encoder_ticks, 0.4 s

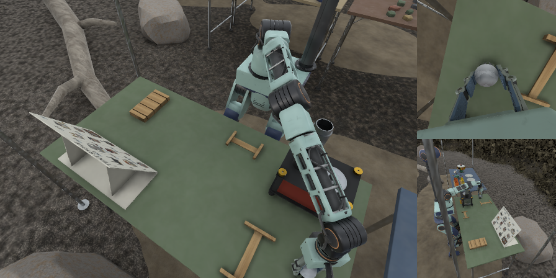R joints -26 85 44 34 -48 64 15, 603 446 50, 9 8 -99, 59 -81 -1, 56. Torso joints 357. Base. Camera 860 247 866, -50 -33 -80, -54 84 0
1750,3011,2543,2437,1504,2778,2215,56,357,0,0,2048

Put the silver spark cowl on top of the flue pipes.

1777,2944,2541,2523,1513,2778,2244,45,357,0,0,2048
